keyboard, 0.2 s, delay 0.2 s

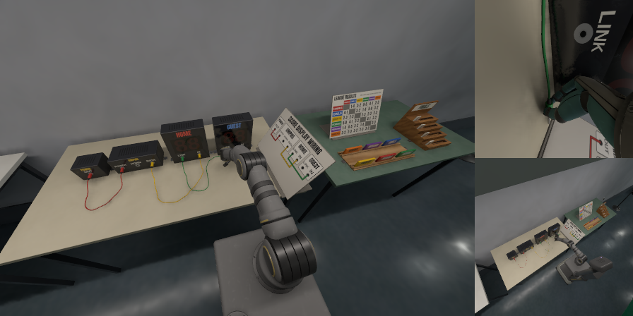R 51 746 672, 70 71 10, -14 0 99, 1, tips 12 30 104, 14 51 105, 5 36 57. Base. Head -14 49. Camera 758, 0 76 65, 100 0 0

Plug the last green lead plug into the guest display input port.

> d2 r17 s7 x1 thumb 0 -6 2 index -1 5 3 middle 0 0 -1
